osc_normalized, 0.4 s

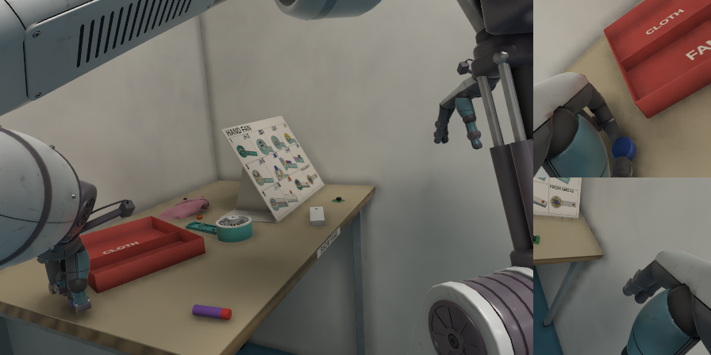R 496 -339 188, 0 0 -100, 100 0 0, 119, tips 21 -14 152, 30 130 154, 6 130 155. L 292 604 8, 1 1 -100, -86 -50 -1, 11, tips 25 -35 133, 26 -79 135, 9 -54 83. Base. Camera -432 378 358, 96 -20 -21, -22 -97 -8

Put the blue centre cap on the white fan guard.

[0.000, 0.000, 0.000, 0.000, 0.000, 0.000, -1.00, 0.000, 0.000, 0.000, 0.000, 0.000, 0.000, 0.000, 0.000, 0.000, 0.214, -0.209, 0.360, -0.003, -0.005, -0.078, 0.85, 0.000, 0.006, 0.004, 0.000, 0.000, 0.000, 0.000, -0.007, -0.006, 0.000, 0.000, 0.000]
